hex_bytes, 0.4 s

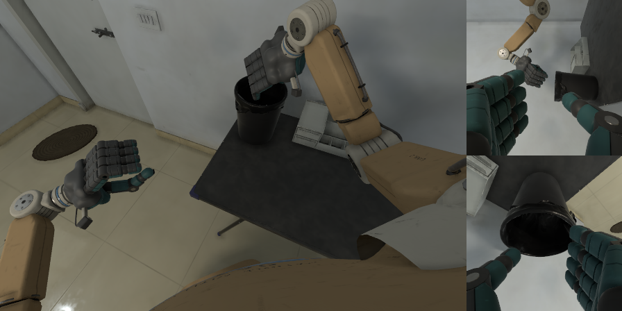R 119 405 602, -15 85 50, -96 -1 -27, 78, tips 0 -53 180, 43 51 184, 14 51 184, -14 51 184, -43 51 184. L -264 475 307, 91 -12 40, 12 99 2, 59, tips 0 44 180, 43 -41 184, 14 -41 184, -14 -41 184, -43 -41 184. Camera 1488, 0 81 59, 100 0 0

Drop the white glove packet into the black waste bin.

AFF8896087AD66D7677DA8008008008008008008008008008008008008008008007F78048038008018009DE800800800800800800800800800800800800800800800
